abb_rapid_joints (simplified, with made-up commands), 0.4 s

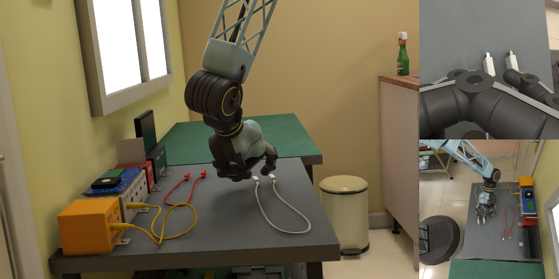R joints 4 73 5 79 136 -65 46, 696 -166 840, -40 -55 -73, -91 34 24, 18, tips 0 -12 165, 30 -49 55, 0 29 178, -30 -50 53. Torso joints 679. Camera 1006 782 1126, -22 -96 -20, -97 24 -10
MoveAbsJ [4.3,72.6,5.0,79.0,136.3,-64.8,45.9], v10, fine, tool0;
g_MoveTo 17.9;
Set_thumb [0.0,-12.3,165.4];
Set_index [30.3,-49.4,55.0];
Set_middle [0.0,28.8,178.1];
Set_ring [-30.3,-50.2,53.0];
Set_torso [679.1];

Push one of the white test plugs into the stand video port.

MoveAbsJ [4.9,74.6,4.6,78.1,135.5,-63.5,46.2], v80, fine, tool0;
g_MoveTo 18.2;
Set_thumb [0.0,-12.3,165.5];
Set_index [30.3,-9.5,27.4];
Set_middle [0.0,29.0,178.0];
Set_ring [-30.3,-8.2,24.4];
